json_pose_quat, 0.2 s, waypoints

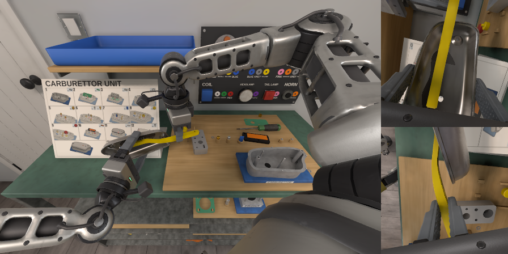R 402 -188 144, 3 0 -100, 97 -24 3, 13. L 443 -72 127, 73 -68 3, 3 -1 -100, 89. Base. Head -33 40. Camera 112 -46 450, 64 -42 -64, -54 -84 0
{"right": {"position": [0.402, -0.188, 0.144], "rotation": [0.010, 0.787, 0.617, 0.010], "gripper": 0.013}, "left": {"position": [0.443, -0.072, 0.127], "rotation": [0.291, -0.273, 0.641, -0.656], "gripper": 0.089}, "base": [0.000, 0.000, 0.000], "head": [-0.575, 0.698]}

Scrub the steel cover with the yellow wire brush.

{"right": {"position": [0.401, -0.198, 0.144], "rotation": [0.011, 0.782, 0.623, 0.013], "gripper": 0.000}, "left": {"position": [0.442, -0.072, 0.127], "rotation": [0.288, -0.278, 0.641, -0.655], "gripper": 0.079}}
